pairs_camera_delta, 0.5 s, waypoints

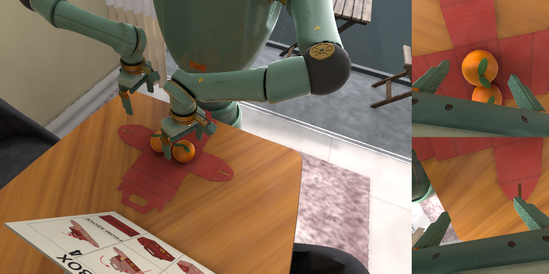R -214 -122 831, -5 64 77, -42 68 -60, 110. L -65 24 742, -6 64 77, -76 47 -45, 102. Camera 1386, 6 -64 -77

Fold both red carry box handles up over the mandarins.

R: position x=+69 y=+5 z=+13 rotation rx=-0.5 ry=+0.2 rz=+1.1 | L: position x=-43 y=+33 z=-61 rotation rx=+2.2 ry=-10.2 rz=-13.5 grip=+6
